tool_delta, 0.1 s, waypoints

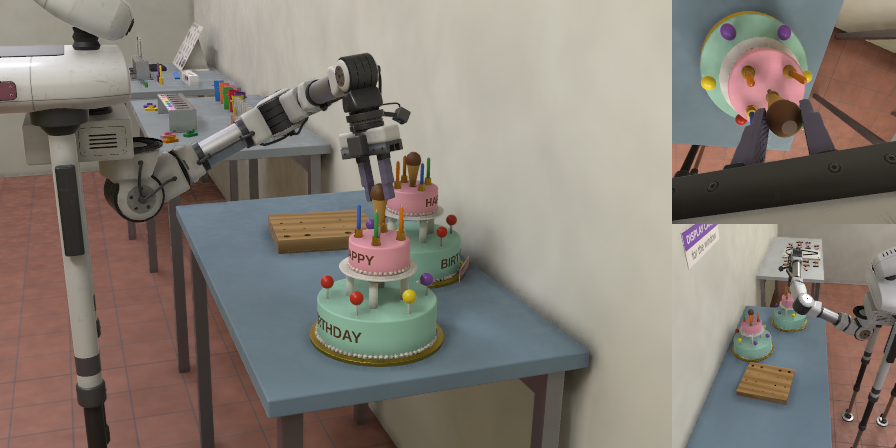R 81 421 1500, 19 96 -18, 72 -26 -65, 34. Base. Camera 709, 0 30 95, 100 0 0

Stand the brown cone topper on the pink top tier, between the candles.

R500496515502500500490 B500500500
